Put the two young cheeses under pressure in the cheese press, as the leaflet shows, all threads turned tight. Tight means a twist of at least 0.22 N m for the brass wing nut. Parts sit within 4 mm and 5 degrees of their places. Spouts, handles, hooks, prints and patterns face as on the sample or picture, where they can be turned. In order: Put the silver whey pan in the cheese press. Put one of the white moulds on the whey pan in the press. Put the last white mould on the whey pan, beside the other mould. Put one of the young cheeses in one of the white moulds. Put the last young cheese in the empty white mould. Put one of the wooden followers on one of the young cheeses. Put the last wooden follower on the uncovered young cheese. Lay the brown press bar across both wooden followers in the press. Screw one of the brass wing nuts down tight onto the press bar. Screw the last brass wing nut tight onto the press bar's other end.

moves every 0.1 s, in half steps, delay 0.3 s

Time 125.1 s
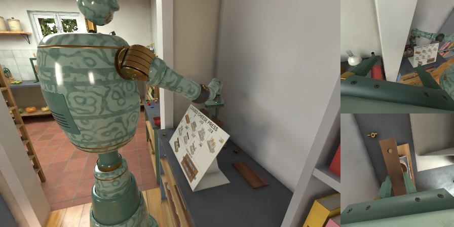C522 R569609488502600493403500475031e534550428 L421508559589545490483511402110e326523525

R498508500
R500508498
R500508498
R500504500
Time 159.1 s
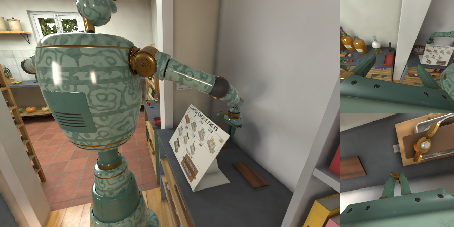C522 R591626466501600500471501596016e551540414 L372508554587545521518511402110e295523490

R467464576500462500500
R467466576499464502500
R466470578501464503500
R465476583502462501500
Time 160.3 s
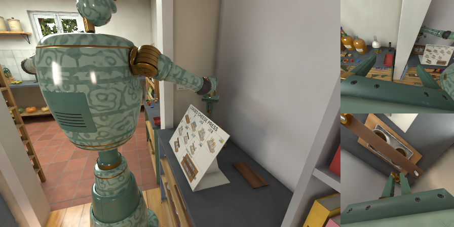C522 R568608519500600500408500540016e541546450 L372508554587545521518511402110e295523490

R492498512500492500500
hold
R500500500
hold
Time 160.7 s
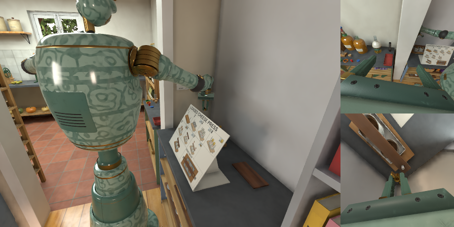C522 R563607528499600500403500526016e535544462 L372508554587545521518511402110e295523490

hold
hold
hold
hold
R487502494503500499500
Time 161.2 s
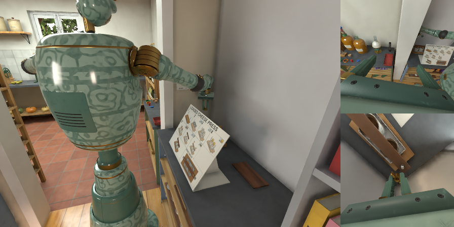C522 R563607528500600500403500525016e534544462 L372508554587545521518511402110e295523490

R474506488
R475510486503500502500
R480510490
R489510495
R496512499
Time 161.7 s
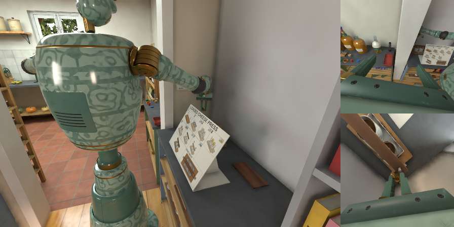C522 R559608527500600501403500525016e536546458 L372508554587545521518511402110e295523490

R498512499
R499512497
hold
R500502500
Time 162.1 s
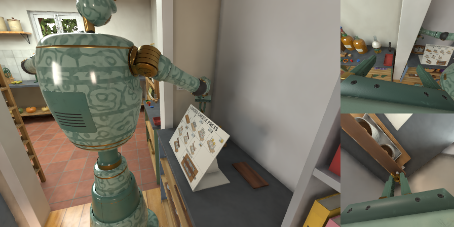C522 R557611526499600502403499525016e536548456 L372508554587545521518511402110e295523490

hold
hold
hold
hold
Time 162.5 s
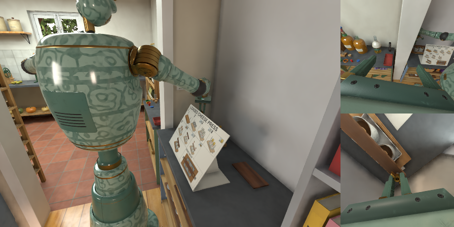C522 R557612526499600502403499525016e536549456 L372508554587545521518511402110e295523490

R501498498
R501496498
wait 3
R500506500
R500512500
R498514499
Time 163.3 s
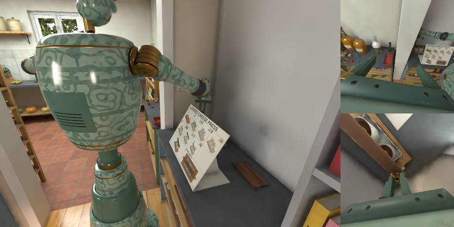C522 R558612526499600502403499525016e536549456 L372508554587545521518511402110e295523490

R498512499500508500500
R498506499500546500500
R498502499500584500500
R498502499500600500500
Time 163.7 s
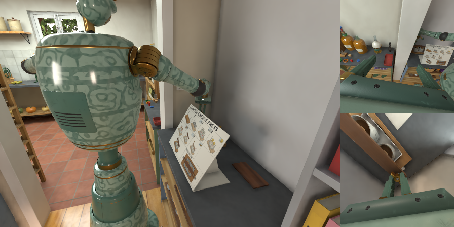C522 R558614526499600502403499525016e535549457 L372508554587545521518511402110e295523490

R498502499500596500500
R498502499500560500500
hold
hold
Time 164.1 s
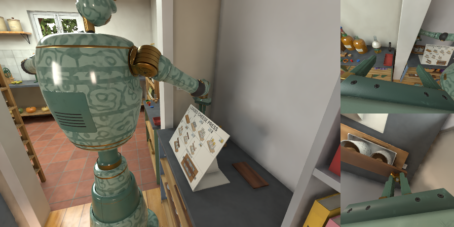C522 R557615526499600502430498571016e535550457 L372508554587545521518511402110e295523490

R498502499500500500500
hold
R499502497500500500532
R503500492
R513496487500498500500
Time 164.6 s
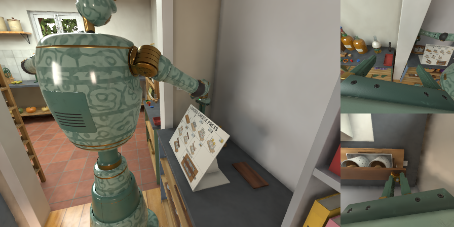C522 R557615526499600502452498587016e535550457 L372508554587545521518511402110e295523490

R533494493502490501500
R548496500502482501500
R543500490500480500500
R529500471498480499500
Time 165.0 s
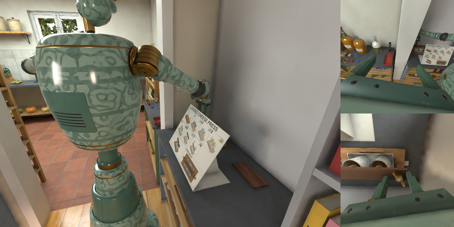C522 R559615525499600502451498587048e536550455 L372508554587545521518511402110e295523490

R507502457498480499500
R485502454500480500500
R463502469500480500500
R454500489500478500500
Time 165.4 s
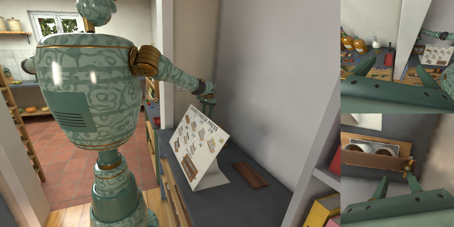C522 R567615522499600502439498579048e536548456 L372509555587545521518511402110e295523490

R463498517500478500500
R479498536499480502500
R499498549499480502500
R522498555502480501500
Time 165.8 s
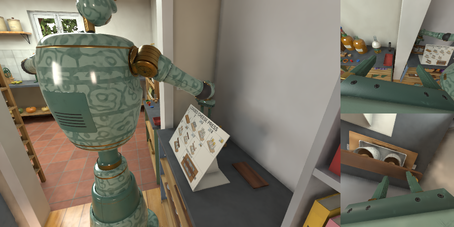C522 R561615516500600502428498569048e540551446 L372508554587545521518511402110e295523490

R540498541503480499500
R547498519501480498500
R540498490501480498500
R528498468501482498500
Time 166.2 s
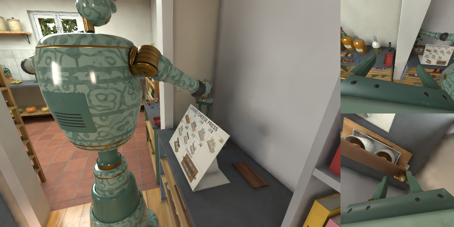C522 R561615525499600502418498557048e534549458 L372508554587545521518511402110e295523490

R509502453500482500500
R488502452498480499500
R469500468500478500500
R457500489500478500500
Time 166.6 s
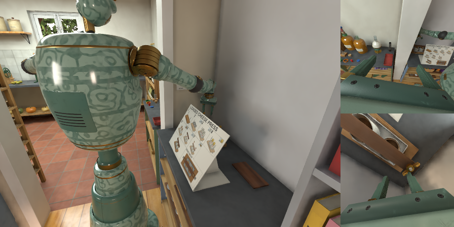C522 R568615525499600503410498543048e534546462 L372508555587545521518511402110e295523490

R462500518500480500500
R474500540499480502500
R493498555499480502500
R512496558500482500500
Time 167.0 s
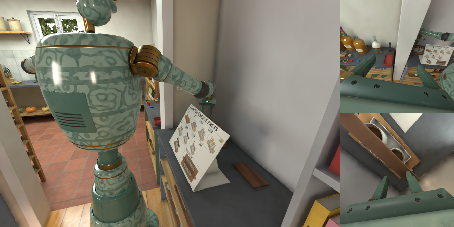C522 R563615519500600503404499529047e538550450 L372508554587545521518511402110e295523490

R526496541501482498500
R535496520503484499500
R536496500501484498500
R531498477499482497500
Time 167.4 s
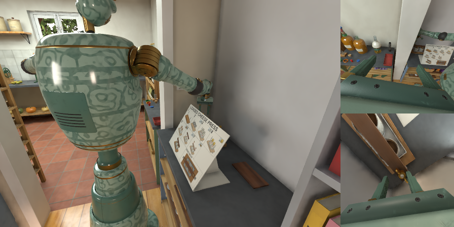C522 R562615529499600502401498514048e531547463 L372508554587545521518511402110e295523490

R522502462500480500500
R504504453500480500500
R484504454500480500500
R464500474500480500500
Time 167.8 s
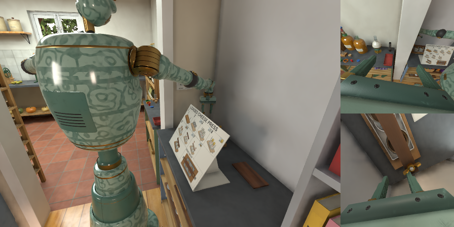C522 R568615530499600502400499500048e528541471 L372508555587545521518511402110e295523490

R456498502500480500500
R459500530499478502500
R471498548499478502500
R491498558502480501500
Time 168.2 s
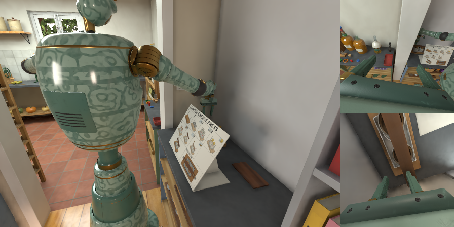C522 R566616522500600502401500485047e536549455 L372508554587545521518511402110e295523490

R511498553502482501500
R522496529501486498500
R519494508501492498500e471458548
R512496500501496498500e485476523
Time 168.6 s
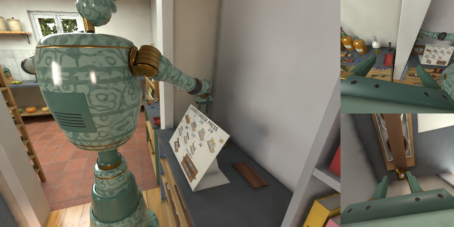C522 R560616530499600502405499469049e530547465 L372508554587545521518511402110e295523490

hold
R501498498
hold
hold
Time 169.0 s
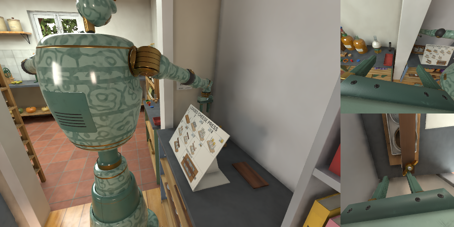C522 R563615534499600502408500462048e523538477 L372508554587545521518511402110e295523490

Re515518481 L501504498
Re528536468 L501512498e500512500
R499500497e530542469 L501520498e499520502
Re526540474 L500526500e499526502
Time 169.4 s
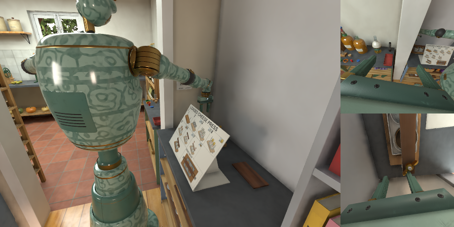C522 R563615534499600502408500462048e523538477 L372508554587545521518511402110e295523490

R498500499e523536479 L500528500e499528502
R498500499e519532486 L498524499e497526501
R500500500e512522493 L499516497e497518501
Re507512497 L499508497e498510499
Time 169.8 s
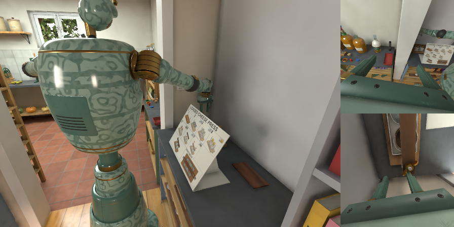C522 R563615534499600502408500462048e529546471 L372514555587545521518511402110e295527490

hold
hold
hold
R506502502499496502500
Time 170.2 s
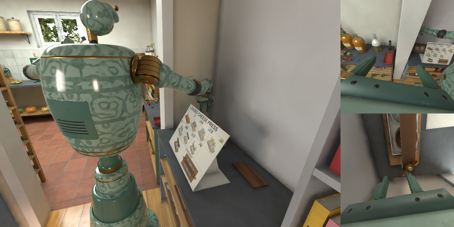C522 R564615534499600502408500462048e532552468 L372517554587545521518511402110e294531490

R516504501499492502500
R524502485500486500500
R526500467500482500500
R515502455500480500500
R496502455500478500500
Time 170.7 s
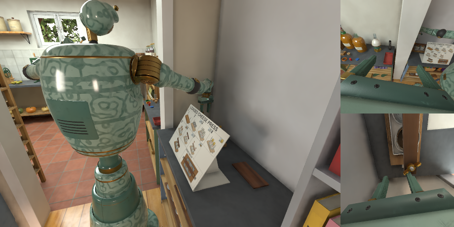C522 R565616534498600502409499459048e530549471 L372517554587545521518511402110e294531490

R475500469500478500500
R456500491500480500500
R451500516497480501500 L498500499
R458498535499480502500
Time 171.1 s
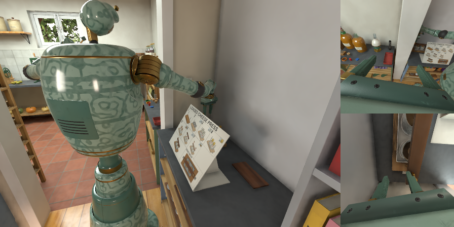C522 R568616527499600502416500446048e536554461 L372517554587545521518511402110e294531490

R473498530502488501500
hold
hold
hold
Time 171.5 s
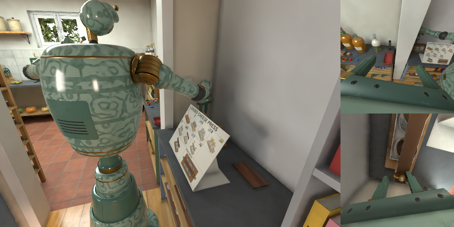C522 R559616529499600501425500434048e535556460 L372517554587545521518511402110e294531490

hold
R497500486
R495500475500500500484
R498500477
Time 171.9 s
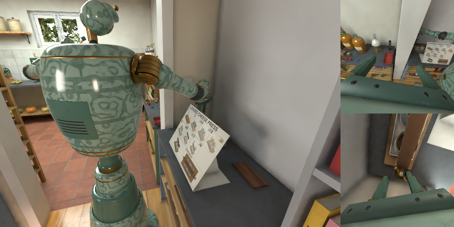C522 R558616530499600502426500433048e535556461 L372517554587545521518511402110e294531490

R502500487
hold
R499500497
R499498497500500500468
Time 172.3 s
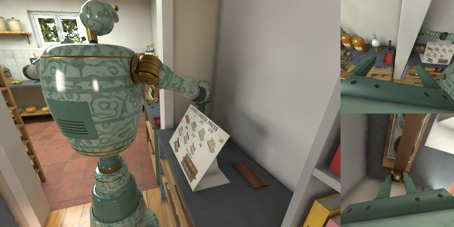C522 R557616527499600502426501433032e537558456 L372517554587545521518511402110e294531490

hold
hold
hold
R500498500500506500500
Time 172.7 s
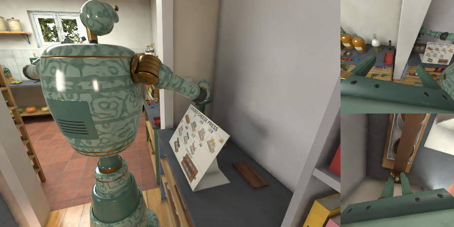C522 R557616526499600502426500433016e537558455 L372517554587545521518511402110e294531490

R500498500500534500500
R501498498500566500500
R499498497497580501500
R499498497497580501500
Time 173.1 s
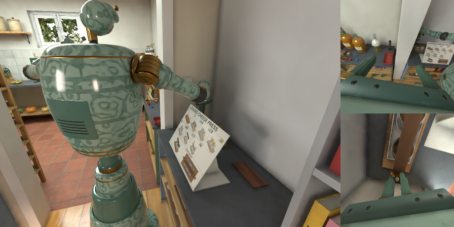C522 R557616526499600502422500437016e537558455 L372517554587545521518511402110e294531490

R498498499500580500500
R498498499500582500500
R498498499500582500500
R498498499500576500500
